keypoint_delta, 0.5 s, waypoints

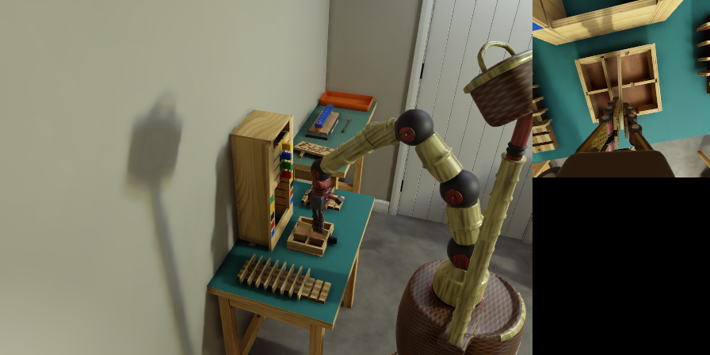R 181 1192 1376, 1 100 -1, 51 1 86, 5. Base. Camera 1268, -2 56 82, 100 3 0

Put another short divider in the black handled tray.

R507501531503499504493499498 B500500500
